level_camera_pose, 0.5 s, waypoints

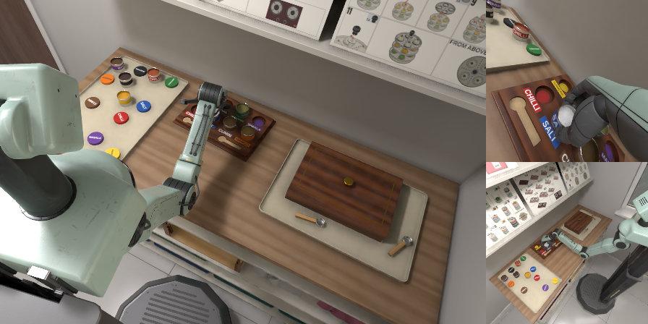R -66 1024 909, 2 100 0, 9 0 100, 45, tips 20 23 149, 31 86 150, 8 87 150, -13 51 68. Base. Camera 1075, 4 83 55, 100 -5 0
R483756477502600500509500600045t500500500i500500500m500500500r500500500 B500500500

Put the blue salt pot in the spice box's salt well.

R484757477500600500509500600030t503525494i499486497m500488496r500499500
